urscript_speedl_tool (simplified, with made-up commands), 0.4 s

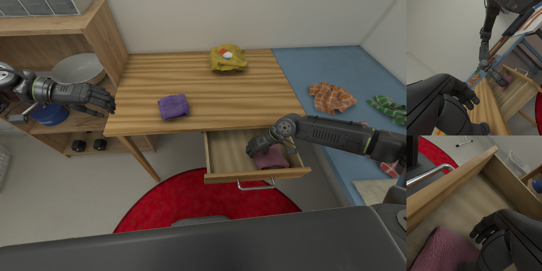R 239 618 298, 25 97 2, -97 25 -7, 39, tips 13 13 104, 18 65 105, 3 65 106, -10 66 102, -23 67 91. L -283 349 302, 42 90 13, -90 43 -4, 31, tips 13 -18 104, 18 -61 105, 3 -61 105, -11 -61 102, -23 -63 91. Base. Head -6 57. Camera 1331, 0 84 54, 100 0 0

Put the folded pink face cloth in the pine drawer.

right: speedl(in_tool([0.002, 0.008, 0.033, 0.00, 0.00, 0.00]), a=5)
right: rq_move(130)
right: set_thumb([0.000, 0.000, 0.000])
right: set_index([0.000, 0.000, 0.000])
right: set_middle([0.000, 0.000, 0.000])
right: set_ring([0.000, 0.000, 0.000])
right: set_little([0.000, 0.000, 0.000])
left: speedl(in_tool([0.000, 0.000, 0.000, 0.00, 0.00, 0.00]), a=5)
left: rq_move(159)
left: set_thumb([0.000, 0.000, 0.000])
left: set_index([0.000, 0.000, 0.000])
left: set_middle([0.000, 0.000, 0.000])
left: set_ring([0.000, 0.000, 0.000])
left: set_little([0.000, 0.000, 0.000])
set_base([0.000, 0.000, 0.000])
set_head([0.00, 0.00])
